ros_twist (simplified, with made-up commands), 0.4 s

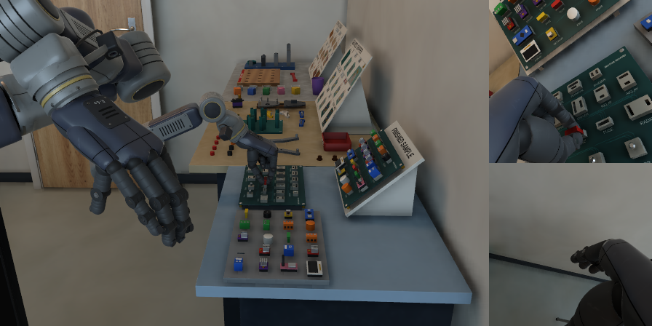R 368 -292 1099, 0 0 -100, 94 -34 0, 96, tips 15 -12 123, 21 106 124, 4 106 125, -13 107 122, -28 104 102. L 457 406 829, 7 2 -100, -99 -15 -8, 0, tips 15 -40 123, 16 -53 125, 6 -45 63, -10 -43 56, -22 -42 51. Base. Camera 546 -759 1355, -11 92 -38, 99 11 -3

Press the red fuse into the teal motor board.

right_twist: {linear: {x: 0.000, y: 0.000, z: 0.000}, angular: {x: 0.00, y: 0.00, z: 0.00}}
right_gripper: {position: 0.096}
right_thumb: {thumb_x: 0.000, thumb_y: 0.000, thumb_z: 0.000}
right_index: {index_x: 0.000, index_y: 0.000, index_z: 0.000}
right_middle: {middle_x: 0.000, middle_y: 0.000, middle_z: 0.000}
right_ring: {ring_x: 0.000, ring_y: 0.000, ring_z: 0.000}
right_little: {little_x: 0.000, little_y: 0.000, little_z: 0.000}
left_twist: {linear: {x: 0.002, y: 0.000, z: 0.018}, angular: {x: 0.00, y: 0.00, z: 0.00}}
left_gripper: {position: 0.000}
left_thumb: {thumb_x: -0.011, thumb_y: 0.051, thumb_z: 0.028}
left_index: {index_x: -0.014, index_y: -0.056, index_z: 0.035}
left_middle: {middle_x: 0.000, middle_y: 0.000, middle_z: 0.000}
left_ring: {ring_x: 0.000, ring_y: 0.000, ring_z: 0.000}
left_little: {little_x: 0.000, little_y: 0.000, little_z: 0.000}
cmd_vel: {linear: {x: 0.000, y: 0.000}, angular: {z: 0.000}}
